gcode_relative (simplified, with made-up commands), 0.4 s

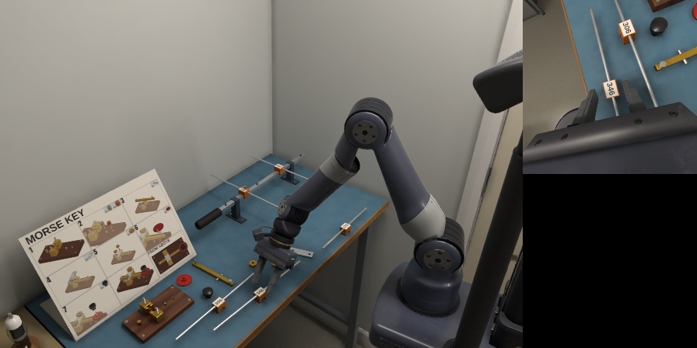R 461 193 51, 13 55 -83, 98 -21 1, 44. Base. Camera -30 969 994, 45 -72 -54, -85 -52 -2

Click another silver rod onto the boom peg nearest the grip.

G91 G1 X2.3 Y6.8 Z-18.7 A-0.1 B0.1 C0.0 S38.0
